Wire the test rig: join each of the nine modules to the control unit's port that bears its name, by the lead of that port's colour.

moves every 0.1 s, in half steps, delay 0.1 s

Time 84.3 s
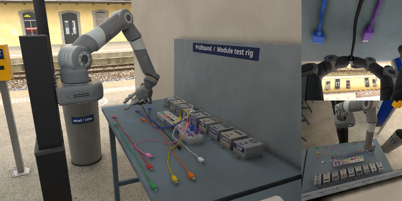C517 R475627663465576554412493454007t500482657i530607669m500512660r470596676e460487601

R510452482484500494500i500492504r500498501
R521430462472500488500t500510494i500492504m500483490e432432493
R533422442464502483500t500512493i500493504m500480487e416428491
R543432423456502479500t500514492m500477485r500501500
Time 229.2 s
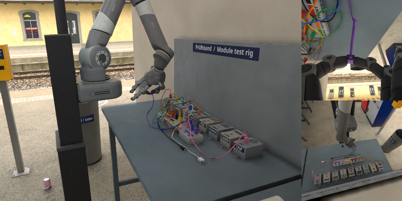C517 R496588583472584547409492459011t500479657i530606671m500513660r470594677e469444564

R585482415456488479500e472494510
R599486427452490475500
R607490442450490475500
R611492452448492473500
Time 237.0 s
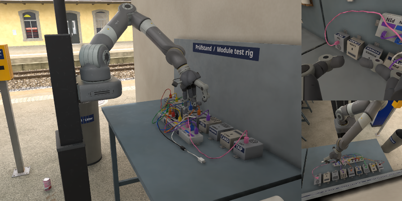C517 R560588529543579456469558575030t500472658i530624657m500526660r470625656e467479612

R487508446518544480500
R485508446518546480500
R485510446518546478500
R487512446518544478500
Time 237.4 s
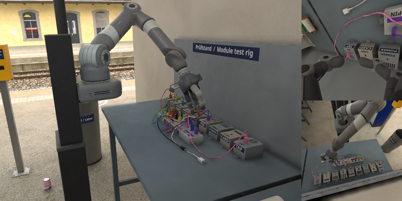C517 R556590515539579453512547588030t500472658i530624657m500526660r470625656e474479609

R487514442518544478500
R487520444518542478500
R485526446520544476500
R485536448520544476500
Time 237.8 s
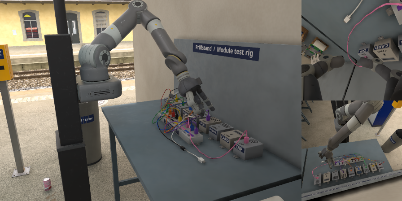C517 R553593503536579451548529583030t500472658i530624657m500526660r470625656e484477601

R487546450518542476500
R491556458520542476500
R493564464520542476500
R492578470516532480500e554582497
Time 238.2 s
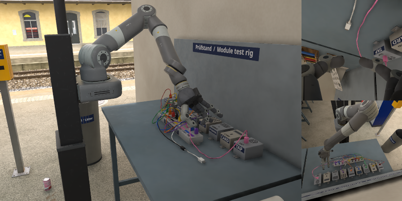C517 R551602493535580451574509567030t500472658i530624657m500526660r470625656e496485596

R492586476510520486500e548600505
R494576482504510494500e536588503
R496556486e524568500
R498530492e512538502
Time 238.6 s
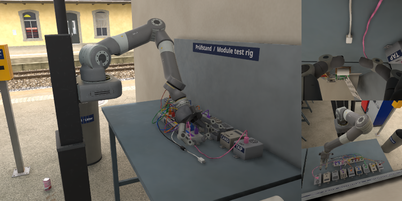C517 R549621486534580451587492548030t500472658i530624657m500526660r470625656e506504595

R498510498
hold
hold
R506526494502502500500t500501500m500498500
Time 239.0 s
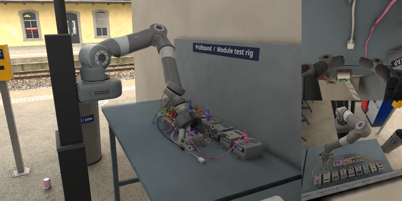C517 R549625485534580451587492548030t500472658i530624657m500526660r470625657e508509595

R510552488502504500500t500503499i500498502m500495498r500498502
R508552488t500501500i500501500m500498500r500500501
R504538494t500504498i500497502m500494497r500497503
R500524498t500500501i500500499m500501501r500500499
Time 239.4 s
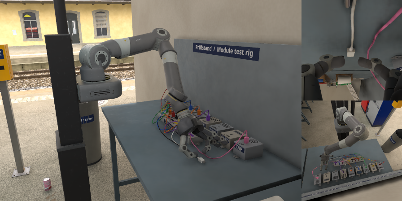C517 R550633483533581451588492547026t500474657i530624657m500523659r470624657e511515593

R498518500i500501499
R500518500t500499501i500501500m500503502e498526508
R500520500i500503498r500503497e500524504
Rt500498501i500502498r500503497
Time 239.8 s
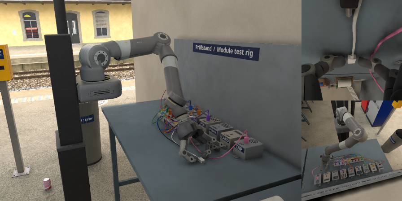C517 R550637483534581452588491546025t500475657i530623658m500523660r470620661e512521593

R502516504500500502500i500501498r500503497
Rt500496503
Rt500496504r500503497
Rt500500504i500499501m500496500r500507494
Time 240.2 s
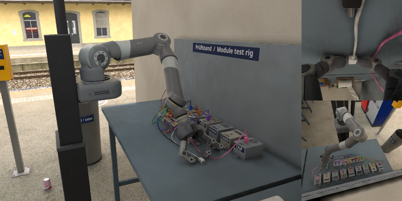C517 R550638482533581451588491546024t500476655i530626655m500524660r470618663e512521593

Rt500502503m500495500r500507494
Rt500502503i500499502m500495500
Rt500502503m500495500
Rm500495500
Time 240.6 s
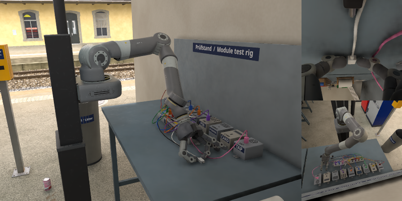C517 R549637482533581451588492546018t500478655i530627654m500520660r470624658e512521592

Rt500502502m500495500
Rt500500501i500497503m500494497
Rt500509496i500494505m500482488r500497503
Rt500516492i500491508m500471479r500493506
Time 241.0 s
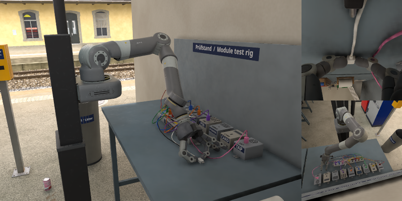C517 R549637482533581451588492546014t500479656i530626655m500516661r470625657e512521592

Rt500518490m500470477r500491507
R504512506t500520490i500493506m500469478r500492506
R504500504i500491507r500492506
R504484504i500491507r500492505
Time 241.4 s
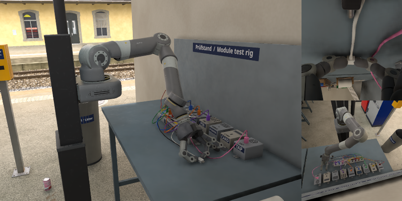C517 R550638483534581452588490546012t500480655i530624657m500515658r470616664e512521593

R500460500i500492506m500468477r500492505
R498442500i500492506r500492505
R498458498t500517491i500492505m500470479r500492505
Rt500514493i500492505m500474483r500492505
